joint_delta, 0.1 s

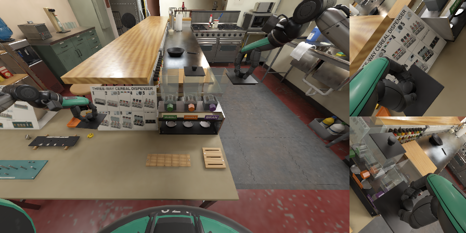R joints 77 58 -52 93 79 -82 8, 540 -273 1241, -4 -1 -100, 92 39 -4, 18, tips 16 28 124, 24 60 125, 6 62 125, -10 43 56, -22 41 51. L joints 9 78 -10 103 86 -55 -14, 463 393 1066, 0 1 -100, -90 44 1, 17, tips 15 -28 124, 24 -61 126, 6 -61 125, -10 -43 56, -22 -42 51. Torso joints 397. Base. Head 0 45. Camera 86 0 1458, 70 0 -71, 0 -100 0

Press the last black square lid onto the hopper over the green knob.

R561385482374459471484485t500511497i499495498m500493497r500500500l500500500 L501500500500500499500485t502488497i498508498m500505498r500500500l500500500 B500500500 E500500
